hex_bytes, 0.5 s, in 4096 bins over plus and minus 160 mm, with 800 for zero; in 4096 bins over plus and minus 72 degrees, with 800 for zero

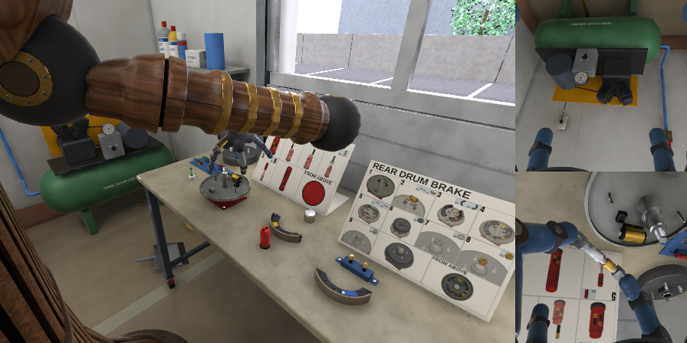R -66 454 930, 9 96 28, -28 -25 93, 71, tips 0 -46 178, 116 0 177, 0 44 178, -119 0 176. L -842 275 1269, -20 87 46, -17 43 -89, 195, tips 0 110 179, 110 0 179, 0 -110 179, -110 0 179. Base. Camera 653, 0 47 88, 100 0 0

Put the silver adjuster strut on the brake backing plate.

973B0BC2094C99255AB6A8008008008008008008008008008008008007FE7FF805800800800000800800800800800800800800800800800800800800800
